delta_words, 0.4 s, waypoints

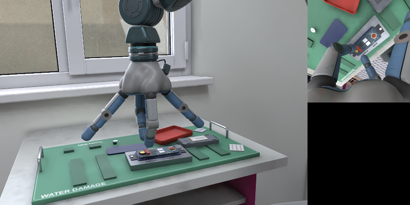R -22 178 517, 0 100 0, 27 0 -96, 24, tips 0 -22 160, 124 0 138, 0 21 159, -124 0 138. Camera 246, -1 20 98, 100 3 0

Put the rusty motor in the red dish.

R right 0 open 136t500429497i500500499m500573498r500500500
